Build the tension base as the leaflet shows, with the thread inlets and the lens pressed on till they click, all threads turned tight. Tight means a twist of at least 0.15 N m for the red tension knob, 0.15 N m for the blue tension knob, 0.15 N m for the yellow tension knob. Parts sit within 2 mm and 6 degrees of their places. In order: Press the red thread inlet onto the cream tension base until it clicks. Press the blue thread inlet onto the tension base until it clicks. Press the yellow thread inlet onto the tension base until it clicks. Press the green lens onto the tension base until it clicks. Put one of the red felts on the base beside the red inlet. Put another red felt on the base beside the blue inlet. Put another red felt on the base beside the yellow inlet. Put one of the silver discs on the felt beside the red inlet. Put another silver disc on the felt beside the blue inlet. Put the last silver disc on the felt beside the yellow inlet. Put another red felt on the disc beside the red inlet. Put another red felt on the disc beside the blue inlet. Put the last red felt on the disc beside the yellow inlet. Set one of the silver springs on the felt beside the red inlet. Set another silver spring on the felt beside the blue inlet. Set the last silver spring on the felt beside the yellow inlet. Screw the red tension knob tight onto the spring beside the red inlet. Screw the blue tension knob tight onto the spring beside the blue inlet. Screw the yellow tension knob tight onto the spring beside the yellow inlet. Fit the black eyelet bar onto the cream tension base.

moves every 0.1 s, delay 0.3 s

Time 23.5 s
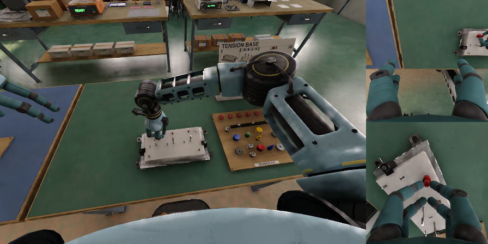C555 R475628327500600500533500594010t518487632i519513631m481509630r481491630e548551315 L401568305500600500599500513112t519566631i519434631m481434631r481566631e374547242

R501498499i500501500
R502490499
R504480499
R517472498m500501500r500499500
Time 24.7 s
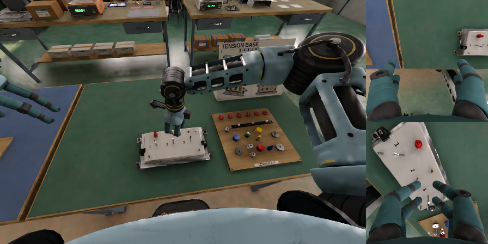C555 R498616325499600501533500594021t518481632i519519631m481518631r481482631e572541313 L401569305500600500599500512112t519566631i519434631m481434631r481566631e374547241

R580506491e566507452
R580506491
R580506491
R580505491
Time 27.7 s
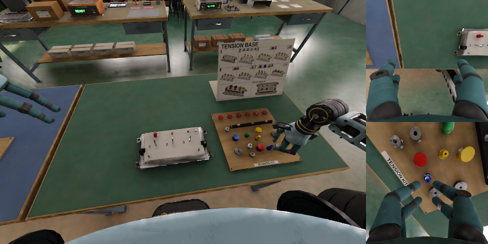C555 R604633315500600500533500594021t518481632i519519631m481518631r481482631e626563243 L401569305500600500599500513112t519566631i519434631m481434631r481566631e374547242

R500516499e501494507
R500511498
hold
R500501499
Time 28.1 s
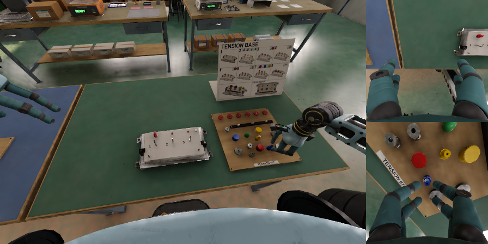C555 R604637315500600500533500594021t518481632i519519631m481518631r481482631e627562244 L401569305500600500599500513112t519566631i519434631m481434631r481566631e374547242

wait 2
Rt500506499i500495499m500496500r500504500
Ri500495499
Rt500506500i500495500m500496500r500504500
Rt500505500i500496500m500496500r500504500
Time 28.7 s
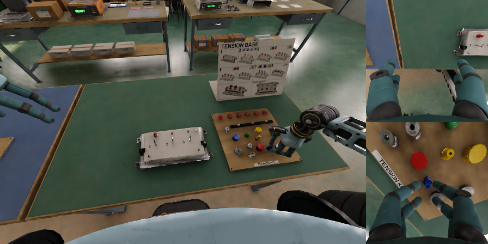C555 R604639315500600500533500594021t518481632i519519631m481518631r481482631e627561245 L401569305500600500599500513112t519566631i519434631m481434631r481566631e374547242

Ri500496500m500496500r500504500
Rt500501500i500499500m500499500r500501500
Rt500503498i500494498m500495498r500505498
Rt500507497i500489496m500491496r500509496
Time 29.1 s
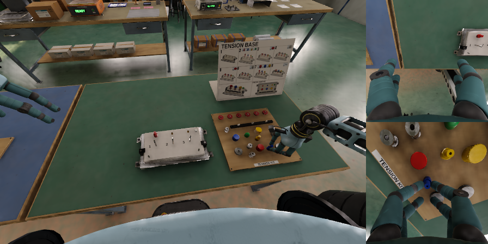C555 R604639315500600500533500594010t518488631i519514631m481514631r481486631e627561245 L401569305500600500599500513112t519566631i519434631m481434631r481566631e374547242

Rt500508496i500487494m500489495r500511495
hold
R500494499t500508497i500488495
R500486499
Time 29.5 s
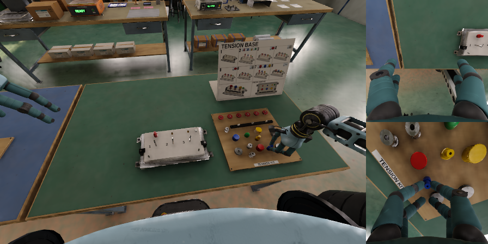C555 R604639315500600500533500594007t518489631i519512631m481509629r481491629e627561245 L401569305500600500599500513112t519566631i519434631m481434631r481566631e374547242

R493475500
R479466502
R462465505
R444471507
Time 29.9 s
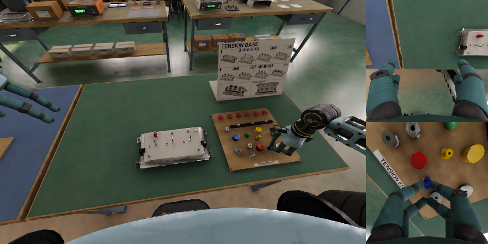C555 R604637315500600500533500594006t518490630i519512630m481506628r481494628e627561244 L401569305500600500599500513112t519566631i519434631m481434631r481566631e374547242

R432479508
R426486509
R423490508
R423492508e478479569
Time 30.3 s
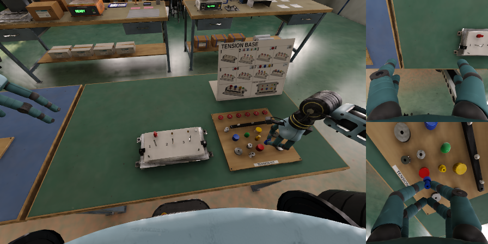C555 R593626317500600500533500594006t518490630i519512631m481506628r481494628e627559249 L401569305500600500599500513112t519566631i519434631m481434631r481566631e374547242

R422493508e470477571
R423493509e461477570
R423493509e453480566
R423493509
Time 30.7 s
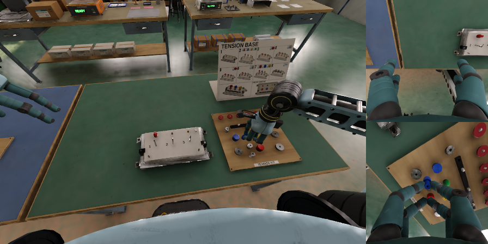C555 R567622320501600500533500594006t518490630i519512631m481506628r481494628e623554270 L401569305500600500599500512112t519566631i519434631m481434631r481566631e374547242

R422493508
R422494508
R422495509
R422498509e428499534
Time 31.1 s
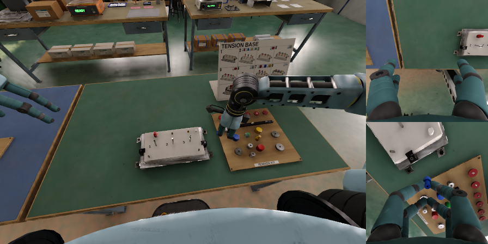C555 R540619324501600500533500594006t518490630i519512631m481506628r481494628e608546294 L401569305500600500599500513112t519566631i519434631m481434631r481566631e374547242

R426504509e430502526
R434512508
R451518506
R473522503501500501500
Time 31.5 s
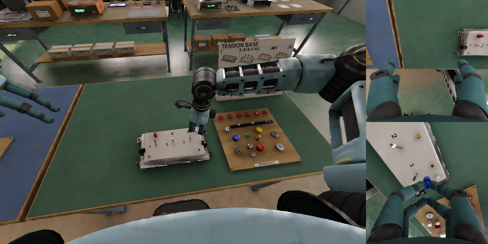C555 R513617327501600500533500594006t518490630i519512631m481506628r481494628e585544310 L401569305500600500599500513112t519566631i519434631m481434631r481566631e374547241

R490519501
R498512500
hold
hold
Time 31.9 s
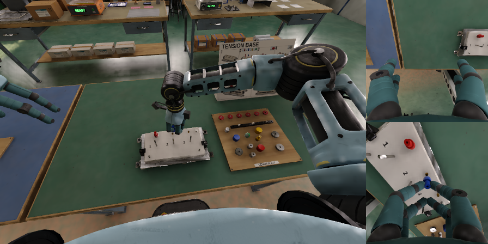C555 R494623330501600499533500594006t518490630i519512631m481506628r481494628e567547315 L401569305500600500599500513112t519566631i519434631m481434631r481566631e375547241

hold
hold
hold
hold
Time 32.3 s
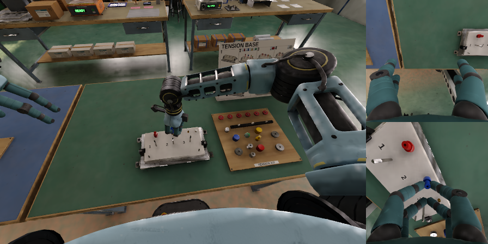C555 R493626330500600500533500594006t518490630i519512631m481506628r481494628e565549315 L401569305500600500599500512112t519566631i519434631m481434631r481566631e374547241

hold
hold
R502499499
R503499499i500487495
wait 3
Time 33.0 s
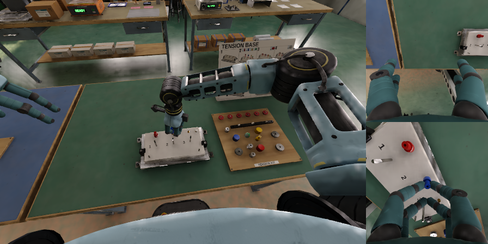C555 R493626330500600500533500594006t518490630i519512631m481506628r481494628e565549315 L401569305500600500599500513112t519566631i519434631m481434631r481566631e374547241

hold
R501502499
R501505499
R501506499
R501507499
R501507499
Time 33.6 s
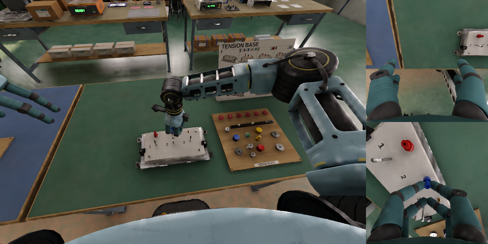C555 R493626330500600500533500594006t518490630i519512631m481506628r481494628e566549315 L401569305500600500599500513112t519566631i519434631m481434631r481566631e374547241

R501508499
R501508499
R501508499
R501509499
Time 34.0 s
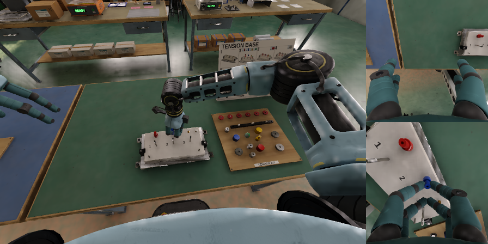C555 R493629330500600500533500594006t518490630i519512631m481506628r481494628e565550315 L401569305500600500599500513112t519566631i519434631m481434631r481566631e374547241

R501511500
R501513500
R501514500
R502515500
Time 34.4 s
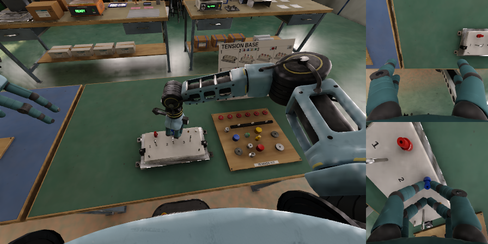C555 R493630330500600501533499594005t518490630i519511631m481506628r481494628e565551316 L401569305500600500599500513112t519566631i519434631m481434631r481566631e374547242

R502514500
R502510500
R502506500
R502502500
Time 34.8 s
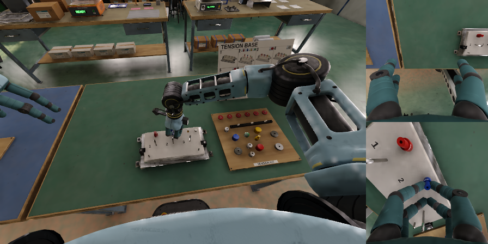C555 R493631331498600501533499594005t518491629i519511630m481506628r481494628e565552317 L401569305500600500599500513112t519566631i519434631m481434631r481566631e374547243

R501499500
R501499500
hold
hold
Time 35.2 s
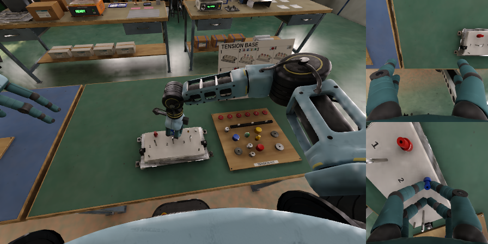C555 R493631330499600501533500594005t518490630i519511630m481506628r481494628e565552316 L401569305500600500599500513112t519566631i519434631m481434631r481566631e374547242

hold
hold
R501499499i500490496m500495498r500505498
R501498499t500507498i500492497m500497499r500503499
R501496500t500506498i500493497m500499500r500501500
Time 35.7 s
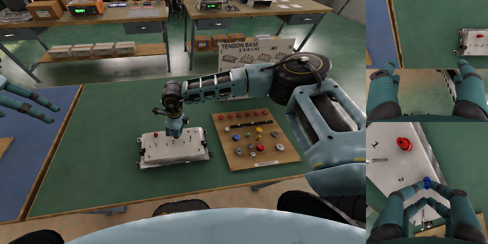C555 R493630330500600500533500594005t518489630i519511630m481506628r481494628e565551316 L401569305500600500599500512112t519566631i519434631m481434631r481566631e374547242

R501496500t500505498i500494497
R501496500t500505498i500494498m500500501r500500501
Rt500505498i500495498
Rt500504498
Rm500500499r500500499
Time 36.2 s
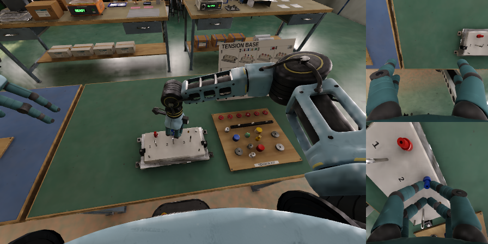C555 R493630330500600500533500594007t518489631i519512631m481507629r481493629e565551315 L401569305500600500599500513112t519566631i519434631m481434631r481566631e374547241

Ri500496498
R501498499m500501500r500499500
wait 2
R501497499t500502499i500498499
R501495499t500499500i500499500m500499500r500501500
Rt500498500i500502500m500502500r500498500
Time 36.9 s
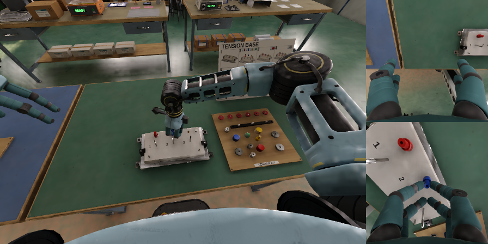C555 R493629330501600500533500594007t518489631i519512631m481508629r481492629e565551315 L401569305500600500599500513112t519566631i519434631m481434631r481566631e374547241

Rt500496500i500504500m500504500r500496500
Rt500494500i500506500m500507500r500493500
Rt500495500m500507501r500493501
Rm500506501r500494501
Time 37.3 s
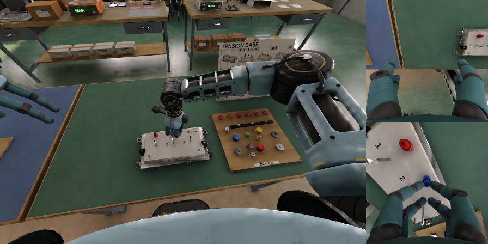C555 R493628330500600500533500594010t518487631i519513631m481509629r481491629e565550315 L401569305500600500599500513112t519566631i519434631m481434631r481566631e374547241

R501498499m500504501r500496501
R501490499m500503501r500497501
R504481499
R516473498500501500500
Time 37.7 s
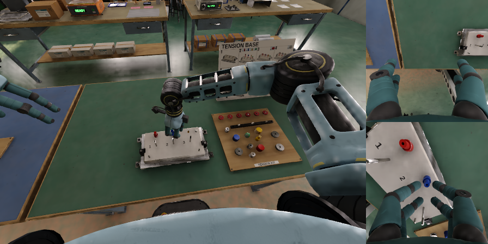C555 R493628330500600500533500594021t518481631i519518631m481516630r481484630e565550315 L401569305500600500599500513112t519566631i519434631m481434631r481566631e374547241

R531470498500503500500
R550477497500504500500
R566489497500506500500e559489481
R575500496499506500500
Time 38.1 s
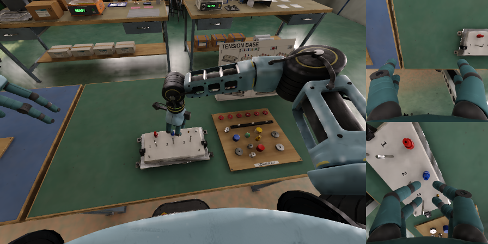C555 R496621330500600500534500594021t518481631i519518631m481518631r481482631e568548315 L401569305500600500599500513112t519566631i519434631m481434631r481566631e374547241

R577506496499507500500
R577509496499507499500
R577510495500507499500
R578511495500506499500
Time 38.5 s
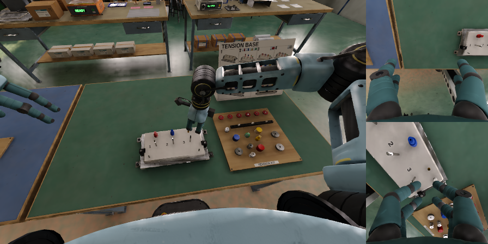C555 R518617329499600501540500592021t518481631i519518631m481518631r481482631e587543309 L401569305500600500599500513112t519566631i519434631m481434631r481566631e374547241

R578511495500506499500
R578511495499506499500
R577511496499507499500
R577513496499507499500
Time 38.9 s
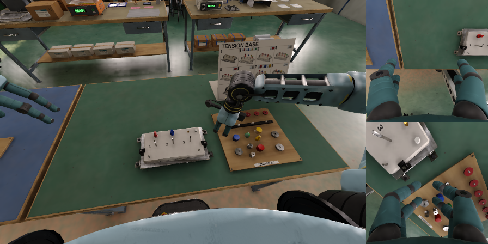C555 R545621328499600501547500588021t518481631i519518631m481518631r481482631e609547294 L401569305500600500599500513112t519566631i519434631m481434631r481566631e374547241

R576514496500507499500
R572515496500506499500
R564516496500505499500
R548517497500504498500
